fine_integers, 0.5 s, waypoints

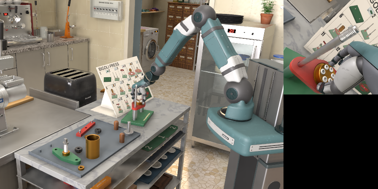R 347 -468 106, -8 -7 -99, 63 -78 0, 29, tips 16 16 124, 15 76 126, 6 46 63. Base. Camera 754 992 670, -26 -91 -33, -96 26 6
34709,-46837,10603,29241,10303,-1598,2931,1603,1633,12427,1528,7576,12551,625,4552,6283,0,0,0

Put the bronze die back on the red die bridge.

34770,-46826,10583,29243,10317,-1580,3995,1555,851,12425,1531,8476,12544,625,4332,7033,19,0,6
